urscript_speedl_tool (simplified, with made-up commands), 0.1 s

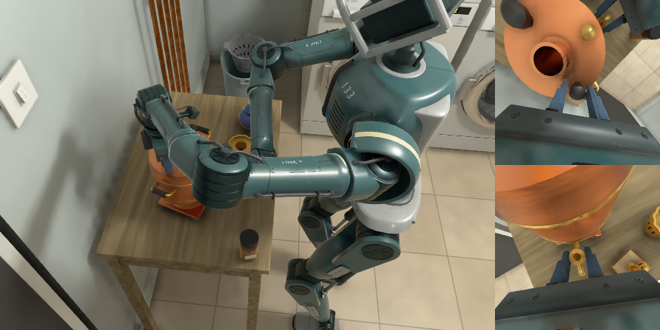R -56 965 673, -50 84 22, 40 0 92, 27. L -190 829 661, 0 100 0, 31 0 -95, 35. Base. Camera 1074, 1 79 62, 100 -2 0

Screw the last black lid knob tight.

right: speedl(in_tool([0.000, 0.000, 0.000, 0.00, 0.00, 0.00]), a=5)
right: rq_move(202)
left: speedl(in_tool([0.000, 0.000, 0.000, 0.00, 0.00, -2.03]), a=5)
left: rq_move(174)
set_base([0.000, 0.000, 0.00])
